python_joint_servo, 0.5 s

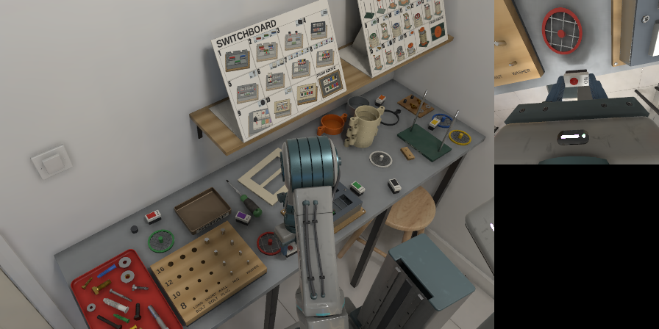R joints 106 33 -10 128 18 20 -43, -105 -356 79, 0 -1 -100, -100 -4 0, 46. Torso joints 551. Base. Camera 322 181 1182, -31 -60 -74, -89 45 0
arm.servo_j([1.851, 0.583, -0.180, 2.227, 0.310, 0.347, -0.758])
arm.gripper.move(0.046)
torso.move(0.551)
base.move(0.000, 0.000, 0.000)

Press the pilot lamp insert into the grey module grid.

arm.servo_j([1.354, 0.491, -0.352, 2.268, 0.405, 0.438, -0.155])
arm.gripper.move(0.036)
